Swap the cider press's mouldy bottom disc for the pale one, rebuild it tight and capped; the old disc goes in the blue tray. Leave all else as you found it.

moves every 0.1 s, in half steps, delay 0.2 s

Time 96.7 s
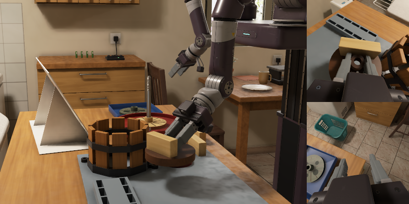C514 R525584724449573545566500575054e544475708 L509591500438558448436500577033e557492536

L488430579501508502500
L486444590499512503500
L485456601498516501500
L485462605500518500500
L484466610501520502500
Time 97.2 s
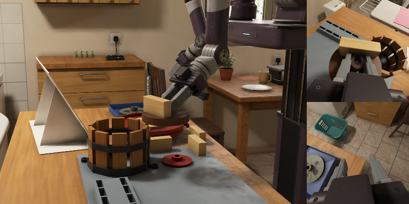C514 R525584724449573545566500575054e544475708 L506572521434558453442500581033e554471550

L485466612501520502500
L485466612501522502500
L485466612501522502500
L485466612500522500500
L485466612500522500500
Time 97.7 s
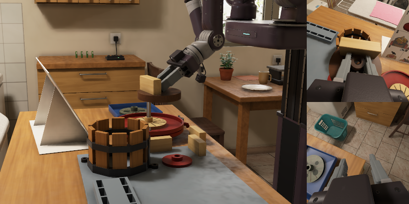C514 R525584724449573545566500575054e544475708 L502564551427558465457500590033e554462569

L485466612501524502500
L487464611501524502500
L487466611501522502500
L487466611501520502500
L487466607501520502500
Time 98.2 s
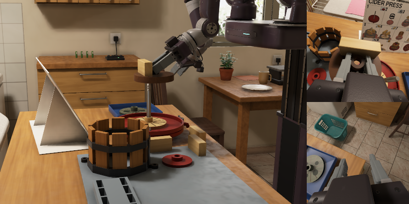C514 R525584724449573545566500575054e544475708 L499556578422558479475500597033e557454587

L489468600501518502500
L491472582501516502500
L494478561501512502500
L496484537
hold
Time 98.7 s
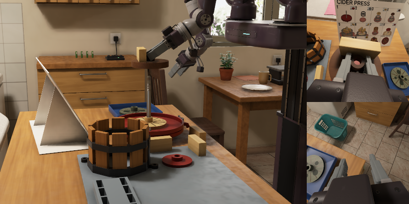C514 R525584724449573545566500575054e544475708 L495549605419558492490500600033e562449600

L501496502500502500500
hold
hold
L504518499501500502500
L502538499
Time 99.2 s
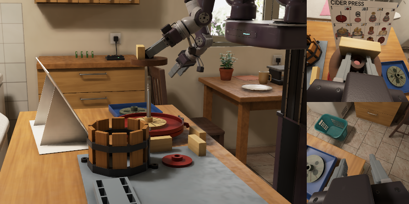C514 R525584724449573545566500575054e544475708 L494547610419558495494500600033e563449601

L502544499
L504540499
L504532499
L504526499
L506534498
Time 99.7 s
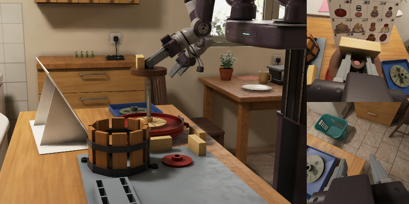C514 R525584724449573545566500575054e544475708 L494556610418557495494500600033e559457604

L504544499
L504560499
L504574499
L502582499
L502582499
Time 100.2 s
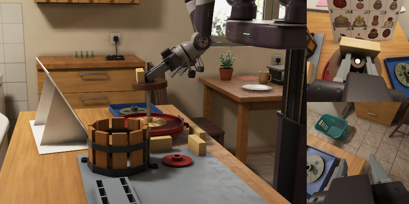C514 R526584724449573545566500575054e544475708 L494568610418557495494500600033e555468606

L502580499
L502578499
L502568499
L502552499
L502536499
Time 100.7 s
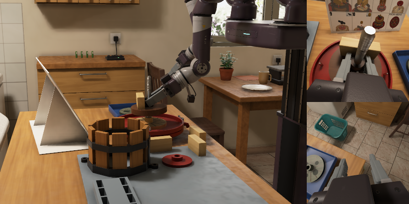C514 R525584724449573545566500575054e544474708 L494593610418557495494500600033e551490608

L504526499
L504512499
hold
hold
L504500499499500498513
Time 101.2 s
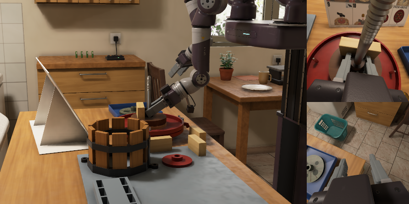C514 R525584724449573545566500575054e544475708 L494601610418557495493500600033e551500608

hold
hold
hold
L503494497
L515474499
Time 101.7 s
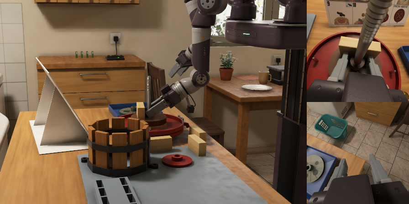C514 R525584724449573545566500575054e544475708 L494601610418557495493500600046e551500608

L528454501500502500500
L544446503500512494500
L560450506498524488500
L578468510498542477500
L589490511501552468500
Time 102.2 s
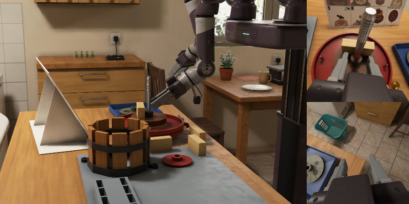C514 R525584724449573545566500575054e544475708 L501592611420560500500500600046e552491609

L578504500514526463500
L561510487526490461500
L545516477532460459500
L537518472534442458500
L533516469530432459500
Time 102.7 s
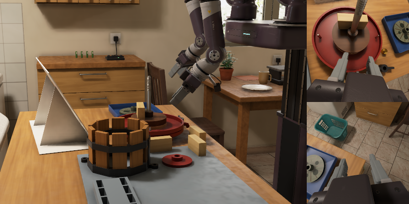C514 R525584724449573545566500575054e544475708 L520591611442579521514484598046e552477599

L531516468526426461500
L533516467524424461500
L532516470521424463500
L532514470518422466500
L532514470514420467500
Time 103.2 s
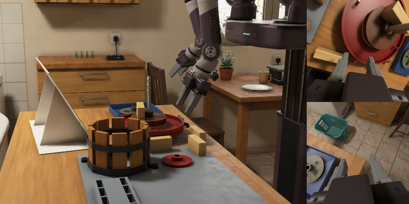C514 R525584724449573545566500575054e544475708 L528595603461591513450467580046e550473596

L533514469512418468500
L533514469508418469500
L532514471504420471500
L529512475501424474500
L524508479500440481500
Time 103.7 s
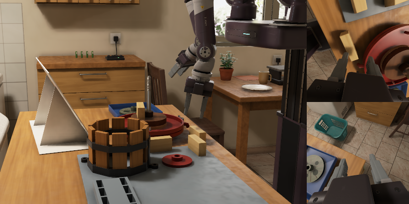C514 R525584724449573545566500575054e544475708 L537600595487599503401487510046e547473592

L518506485497458486500
L510502492497478492500
hold
hold
L507514483501500502500
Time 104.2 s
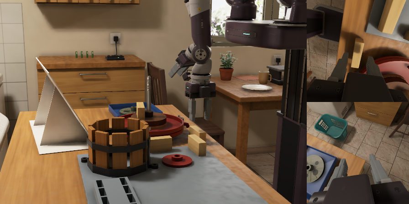C514 R525584724449573545566500575054e544475708 L541602591501600500405500469046e545475590

L513532470
L513542470
L511546477500498500500
L506544487
L503536497
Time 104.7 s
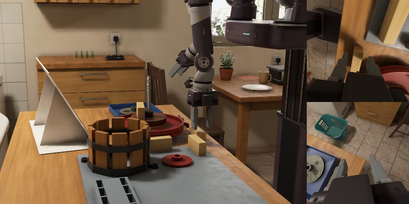C514 R525584724449573545566500575054e544475708 L543609586500600500405500468046e543481586

L502518499
L502504499
hold
hold
hold
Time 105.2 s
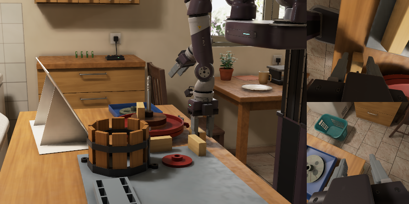C514 R525584724449573545566500575054e544475708 L543616585500600500405500467046e542489585

L502498499500500500460
L502498499500500500460
L502500499500500500468
hold
L503484497
L503456497
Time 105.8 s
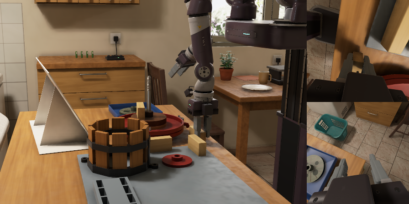C514 R525584724449573545566500575054e544475708 L543616585500600500405500468025e542489585

L500430500500502500500
L492412503
L474414509500506500500
L446430521500514500500
L422450532501518497500
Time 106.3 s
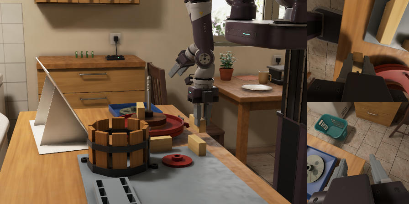C514 R525584724449573545566500575054e544475708 L542602585500600500405500468025e544475585

L407462537500520500500
L402472540500520500500
L402482540501518502500
L413492535501516502500
L432502529501512502500
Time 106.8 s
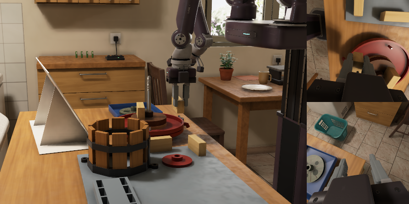C514 R525584724449573545566500575054e544475708 L521589594501600500401501484025e544466589

L454518519501508502500
L479536507
L496542501
L502536499
L504522499
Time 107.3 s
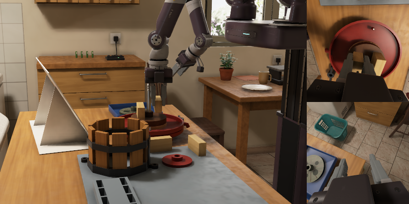C514 R525584724449573545566500575054e544475708 L505592601501600499400501494025e539475593

hold
hold
hold
L502498499
hold
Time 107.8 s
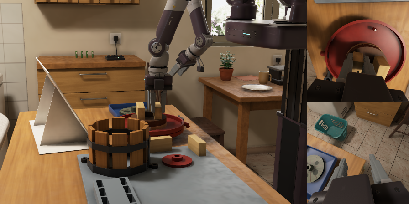C514 R525584724449573545566500575054e544475708 L505598601500600500400500494025e538480593

hold
hold
L503498497500500500517
hold
hold
L502480499
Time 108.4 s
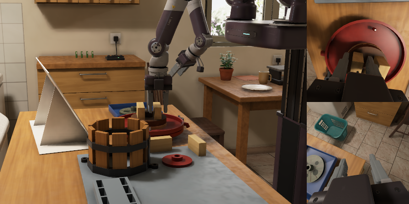C514 R525584724449573545566500575054e544475708 L504598601500600499400500494043e538480593

L503456497503500501500
L501448485503502501500
L499452468
L496466442499504498500
L494484417499506498490
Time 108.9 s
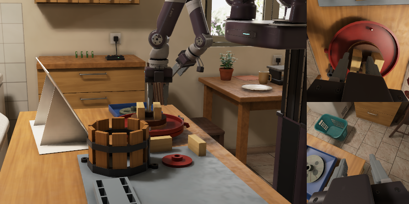C514 R525584724449573545566500575054e544475708 L504589599499600501400499494042e539473592

L488494402500508500500
L488494396500508500500
L490494395498510501500
L490492395498510501500
L488494396498510501500
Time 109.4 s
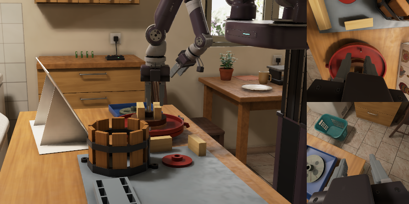C514 R525584724449573545566500575054e544475708 L501585576500600501400500501032e538469577

L488496396497510499500
L488498394497510499500
L488498394498512501500
L489498398498512501500
L490500402498512501500
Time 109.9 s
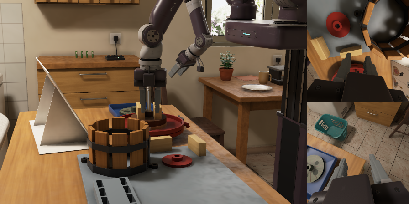C514 R525584724449573545566500575054e544475709 L497584548501600501401501511032e539472560

L493500420498512501500
L494500443500508500500
L497498469498504501500
hold
L502498499
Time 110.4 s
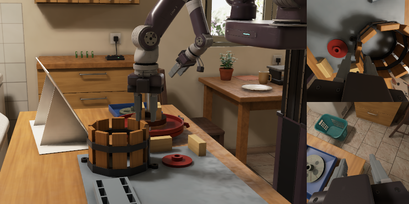C514 R525584724449573545566500575054e544475709 L494585528501600501402501520032e540478547

hold
L502500499
L502518499
L503540497
L503554497
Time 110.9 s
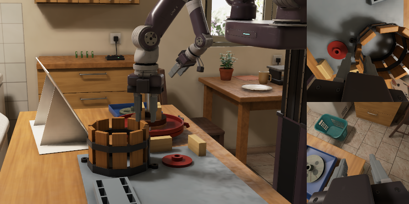C514 R525584724449573545566500575054e544475709 L494585527500600500402500520032e540479546

L502558499501500502500
L503560501
L503560501
L502552499
L502542499
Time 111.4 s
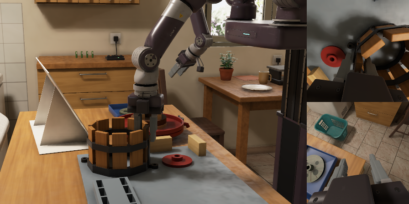C514 R525584724449573545566500575054e544475709 L494599527500600500402500520032e539491545

L502526499
hold
hold
L504498501
hold
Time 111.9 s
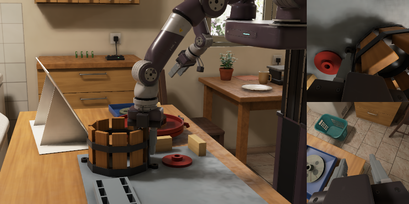C514 R525584724449573545566500575054e544475709 L494608526500600500402500520032e539501545

L502498499500500500468
hold
hold
hold
hold
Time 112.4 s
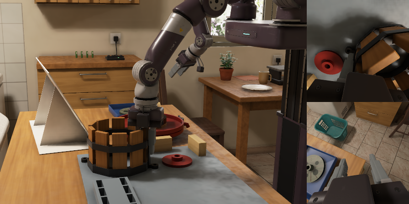C514 R525584724449573545566500575054e544475709 L495608526500600500402500520024e539501545

L500482500501502504500
L496462501501502510500
L495434504502502512500
L499412509501504508500
L500402523502514506500
L500410542501524504500
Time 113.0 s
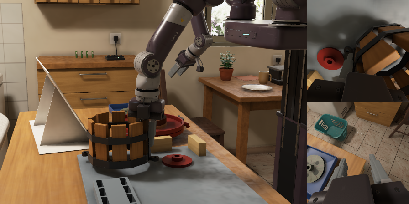C514 R525584723449573545566500575054e544475709 L494603527497600501402497521024e539493545

L500420553501532504500
L500426559501534504500
L500426559501534504500
L502426559503534503500
L502424559504536505500
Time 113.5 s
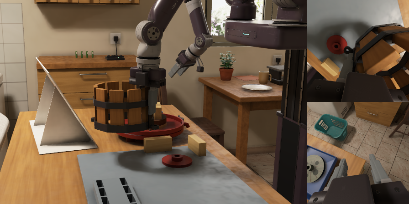C514 R525584724449573545566500575054e544475709 L495580540498600501412497547025e540472552

L503426561504536505500
L503426561503536503500
L503426561503536503500
L501430561506536504500
L503436563506536504500
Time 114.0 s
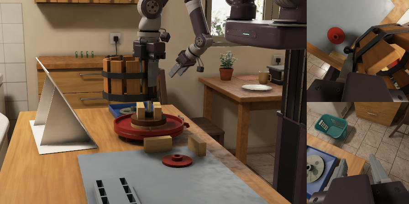C514 R525584724449573545566500575054e544475709 L496562556499600502433498574025e544456563

L504446564505536502500
L503458567505536502500
L504470571505536502500
L505478573506536504500
L503484569507534502500
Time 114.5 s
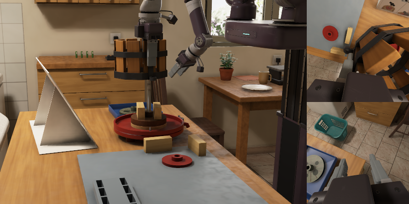C514 R525584724449573545566500575054e544475709 L497550573500600503463498593025e549447572

L504486564507532502500
L504488552507524502500
L505488537507516502500
L502488518507510502500
L502490506
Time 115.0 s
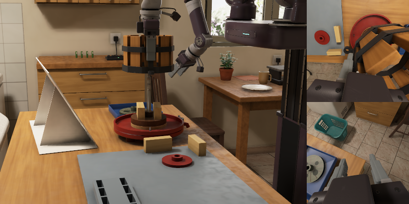C514 R525584724449573545566500575054e544475709 L497549589501600503491497600025e550445581

hold
hold
L502510499509500501500
L502530499
L504548499
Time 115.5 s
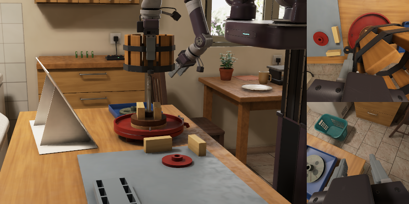C514 R525584724449573545566500575054e544475709 L497549591500600504494496600025e550445583

L503558501507500502500
L504568501
L504574499
L504576501
L504576501
